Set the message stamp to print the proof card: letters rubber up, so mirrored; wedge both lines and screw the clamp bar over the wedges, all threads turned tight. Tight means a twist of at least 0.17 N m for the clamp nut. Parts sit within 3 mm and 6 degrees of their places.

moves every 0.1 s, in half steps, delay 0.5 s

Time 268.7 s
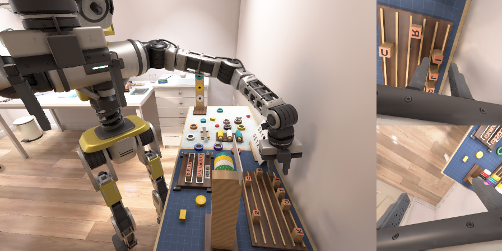C531 R454531317500600500577500564110e385489300 L569613356515599498598485489034e537542423

hold
L500500500500500500466
hold
hold
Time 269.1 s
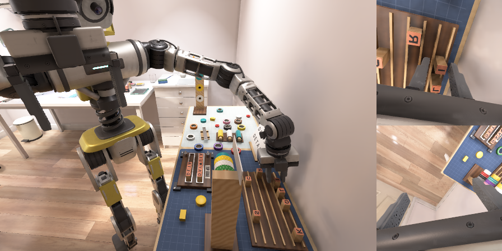C531 R454531317500600500577500564110e385489300 L568623356515599499598485489034e535545421

hold
hold
hold
L500470500
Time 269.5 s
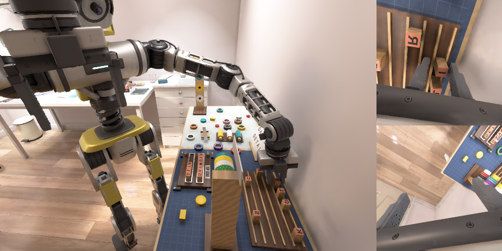C531 R454531317500600500577500564110e385489300 L568623356515599498598485489032e535545421

L495442502
L470436511
L440448522500498504500
L416470533501498506500
L401490539501500506500e506488552
